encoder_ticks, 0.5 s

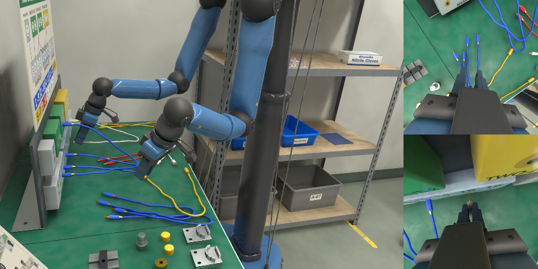R joints -18 17 81 -8 -74 19, 614 -69 72, 42 0 -91, 1 -100 0, 12. L joints 35 -2 118 28 -107 -66, 424 335 145, 34 -31 -89, -67 -74 0, 24. Torso joints 737. Base. Camera 528 1146 613, -29 -87 -39, -96 28 7
1838,2245,2967,1956,1203,2261,12,2446,2028,3387,2366,826,1292,24,737,0,0,2048

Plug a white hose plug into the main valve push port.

1846,2271,2927,1962,1215,2260,0,2446,2028,3387,2366,826,1292,24,737,0,0,2048
